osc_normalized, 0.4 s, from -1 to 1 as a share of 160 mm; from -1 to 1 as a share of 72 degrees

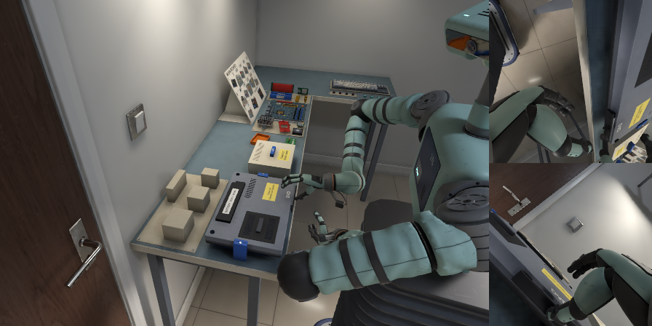R 400 -159 83, 70 14 -70, 69 14 71, 59, tips 13 4 105, 18 75 105, 3 75 106. L 302 -73 57, 60 -79 12, -9 8 99, 52, tips 13 -8 104, 18 -71 105, 3 -73 105. Base. Camera 280 698 777, 27 -78 -56, -94 -33 2

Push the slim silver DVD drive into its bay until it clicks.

[0.098, 0.011, -0.012, 0.000, 0.000, 0.000, -0.20, 0.005, 0.008, -0.001, 0.000, 0.000, 0.000, 0.000, 0.000, 0.000, -0.159, 0.131, 0.154, 0.000, 0.000, 0.000, -0.88, 0.001, 0.033, -0.003, 0.000, -0.032, 0.001, 0.001, -0.022, 0.000, -0.002, 0.000, 0.000]
